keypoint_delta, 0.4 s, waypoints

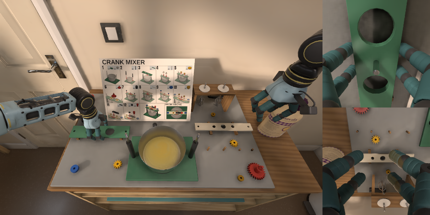R 328 378 291, -1 100 0, -100 -1 -1, 33, tips 18 -25 131, 19 25 131, -19 25 131, -19 -24 131. L -284 616 369, -1 100 0, 1 0 100, 54, tips 19 35 131, 19 -35 131, -19 -35 131, -19 35 131. Base. Head 0 50. Camera 1500, 0 77 64, 100 0 0

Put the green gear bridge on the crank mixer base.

R500500500505500499496500499t500499500i500500500m500500500r500500500 L524425492501500486501500516t500481496i500532491m500530492r500469491 B500500500
